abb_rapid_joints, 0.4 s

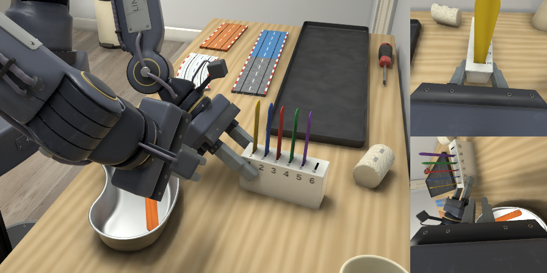R joints 28 33 16 101 31 38 -25, 522 -184 112, 31 66 -68, -15 -67 -72, 12. L joints -34 63 -6 100 -135 39 -34, 585 -57 41, 82 -12 -56, -14 -99 0, 44. Torso joints 466. Camera 687 -674 494, -24 80 -54, 96 29 0
T_ROB_R: MoveAbsJ [28.0,33.1,16.1,101.3,30.7,38.3,-25.2], vmax, fine, tool0;
T_ROB_R: g_MoveTo 12.3;
T_ROB_L: MoveAbsJ [-34.5,63.1,-6.2,100.3,-135.5,39.2,-33.8], vmax, fine, tool0;
T_ROB_L: g_MoveTo 43.5;
Set_torso [465.6];

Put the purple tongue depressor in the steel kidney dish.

T_ROB_R: MoveAbsJ [30.9,37.0,22.0,95.4,28.5,40.8,-40.1], vmax, fine, tool0;
T_ROB_L: MoveAbsJ [-34.5,63.1,-6.2,100.3,-135.5,39.3,-33.7], vmax, fine, tool0;
T_ROB_L: g_MoveTo 33.6;
